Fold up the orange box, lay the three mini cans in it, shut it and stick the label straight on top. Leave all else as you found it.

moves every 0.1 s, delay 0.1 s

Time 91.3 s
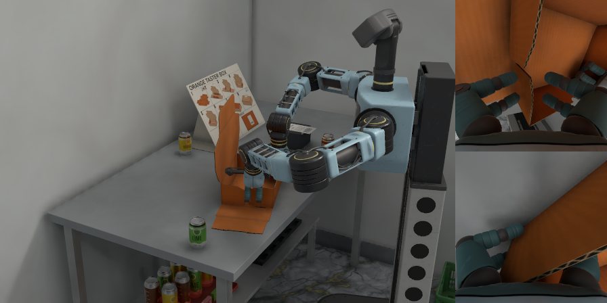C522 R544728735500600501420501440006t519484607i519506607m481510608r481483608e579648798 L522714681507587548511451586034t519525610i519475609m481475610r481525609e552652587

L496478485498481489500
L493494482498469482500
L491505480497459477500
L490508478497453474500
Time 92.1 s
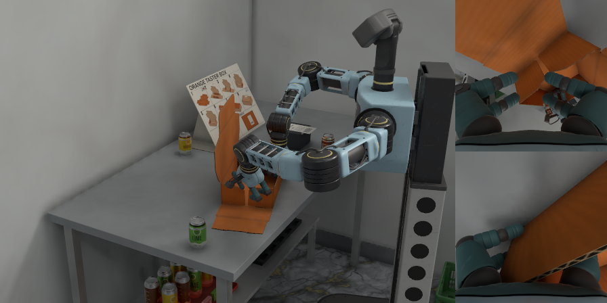C522 R544728735500600501420501440006t519484607i519506607m481510608r481483608e579648798 L518709668507587549434468567034t519525610i519475609m481475610r481525609e559649581

L490508478496450470500e506498495
L490508478496450470500e506498495
L490508477495450470500e506499495
L491508477495450470500e505500496
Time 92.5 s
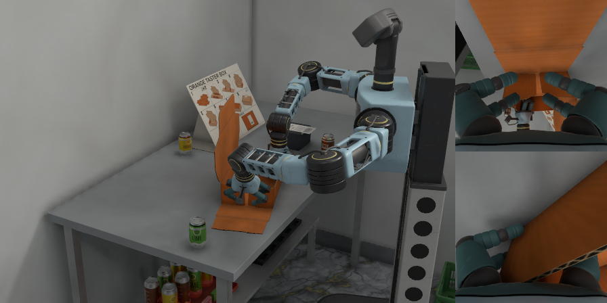C522 R544728735500600501420501440006t519484607i519506607m481510608r481483608e579648798 L515711660509586550402499518034t519525610i519475609m481475610r481525609e562649578

L491508478495451470500e505500496
L491508478495451470500e504500497
L491508478495451469500
L491508477495451469500
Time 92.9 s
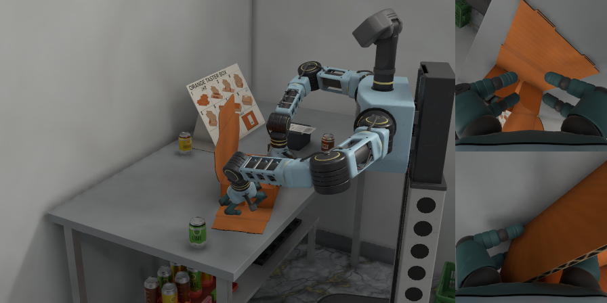C522 R544728735500600501420501440006t519484607i519506607m481510608r481483608e579648798 L512714652510585551413532462034t519525610i519475609m481475610r481525609e564649577

L490507476495451469500
L490507476495454471500
L493514483496466478500
L497522492497480487500
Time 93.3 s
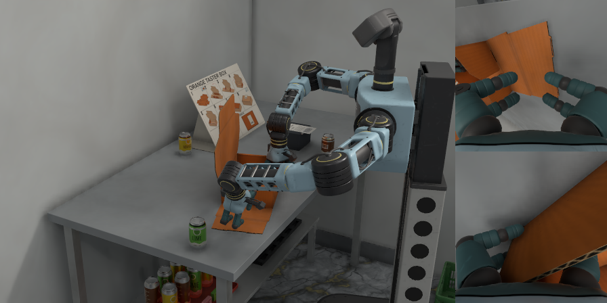C522 R544728735500600501420501440006t519484607i519506607m481510608r481483608e579648798 L508717644511584553462553424034t519525610i519475609m481475610r481525609e565649576

L500520499
hold
L500503502500499500500
hold
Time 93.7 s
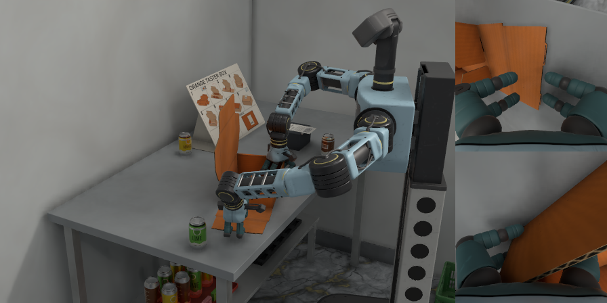C522 R544728735500600501420501440006t519484607i519506607m481510608r481483608e579648798 L508723642511584553483554418034t519525610i519475609m481475610r481525609e564651577

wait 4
L501499501
hold
hold
L498506502500501500500
L496511503
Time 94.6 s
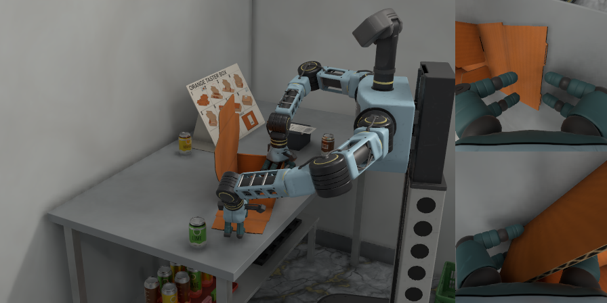C522 R544728735500600501420501440006t519484607i519506607m481510608r481483608e579648798 L508723642511584553483555418034t519525610i519475609m481475610r481525609e564651577

L497512506
L500508510
L502503512
L504501513
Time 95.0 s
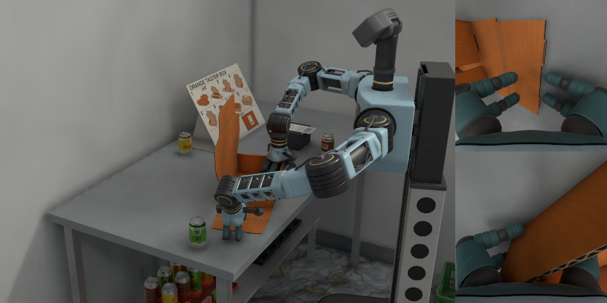C522 R544728735500600501420501440006t519484607i519506607m481510608r481483608e579648798 L507726644512584553483555418034t519525610i519475609m481475610r481525609e562652579

L503500511t500501500
hold
L502500505500501500500
Lr500500501
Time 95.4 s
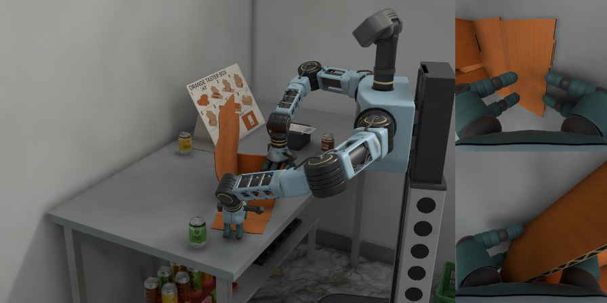C522 R544728735500600501420501440006t519484607i519506607m481510608r481483608e579648798 L507726646511584553483554418034t519525609i519475609m481475610r481525609e561652579

hold
Lr500500501
L502500504
L501497504
L501493504
L501488504
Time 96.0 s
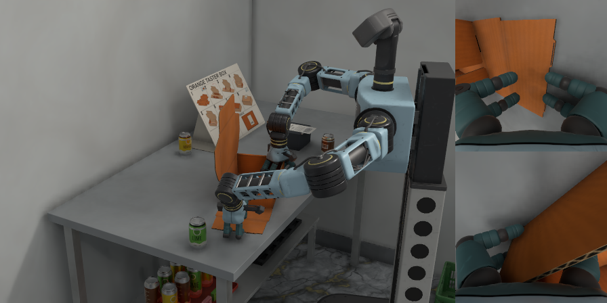C522 R544728735500600501420501440006t519484607i519506607m481510608r481483608e579648798 L507726646512584553482554418034t519525610i519475609m481475610r481525610e561652579

L502483505500500500500
L503478508499500500500
L504475512498500500500e500490499
L505473517496500501500e497487501
